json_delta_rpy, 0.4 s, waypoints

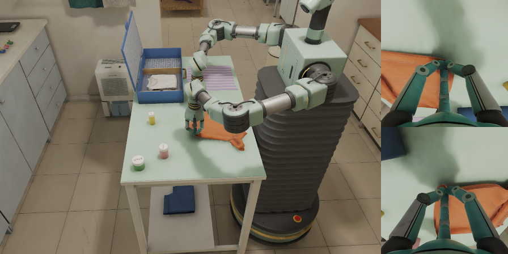R 498 -122 883, 0 0 -100, -84 55 0, 0, tips 0 -5 149, 9 7 149, -6 4 149. L 523 93 882, 0 0 -100, 90 43 0, 0, tips 0 7 148, 5 -3 147, -9 -7 149. Base. Camera 589 1164 1855, -3 -75 -66, -100 5 -1

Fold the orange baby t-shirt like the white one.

{"right": {"position": {"x": -1.2, "y": 0.7, "z": 4.8}, "rotation": {"roll": 0.0, "pitch": 0.1, "yaw": 0.0}, "thumb": {"thumb_x": 0.0, "thumb_y": 12.5, "thumb_z": -6.4}, "index": {"index_x": -15.3, "index_y": -10.7, "index_z": -9.2}, "middle": {"middle_x": 13.7, "middle_y": -8.1, "middle_z": -8.6}}, "left": {"position": {"x": 0.0, "y": 0.0, "z": 6.0}, "rotation": {"roll": 0.0, "pitch": 0.1, "yaw": 0.0}, "thumb": {"thumb_x": 0.0, "thumb_y": -10.0, "thumb_z": -4.9}, "index": {"index_x": -11.2, "index_y": 6.7, "index_z": -7.3}, "middle": {"middle_x": 14.1, "middle_y": 9.3, "middle_z": -8.1}}, "base": {"forward": 0.9, "left": -0.1, "turn_left": 0.0}}
